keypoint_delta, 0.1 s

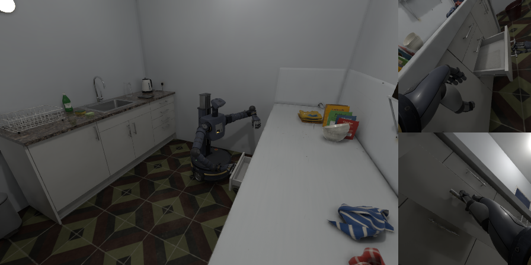R 343 1119 1515, 82 41 -40, 37 -91 -18, 0, tips 65 96 80, 23 82 105, 5 84 111, -14 80 106, -24 37 55. L 610 773 1855, 3 98 -17, -16 18 97, 60, tips 15 -9 124, 21 -84 125, 4 -85 125, -12 -85 122, -28 -87 110. Base. Camera 1525, -1 41 91, 100 1 0

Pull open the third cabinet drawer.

R476502512500498500500498500t500500500i500499500m500501501r500498500l500500500 L500500500500499496499500505t500500500i500500500m500500500r500500500l500500500 B500500500
